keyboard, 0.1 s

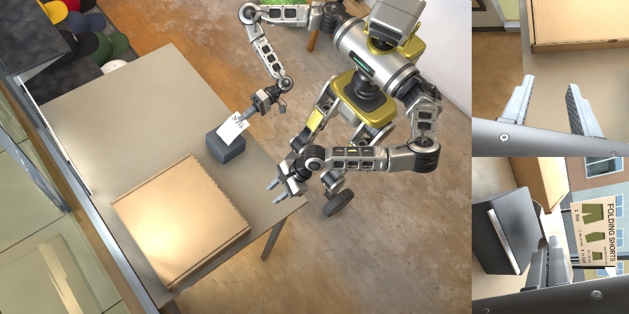R 88 1262 843, -76 28 -59, -22 -96 -17, 0. L 186 1199 514, -46 87 -18, -35 0 94, 39. Base. Camera 1403, 5 88 47, 100 -5 0

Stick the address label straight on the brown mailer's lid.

R> d2 r4 s6 z4
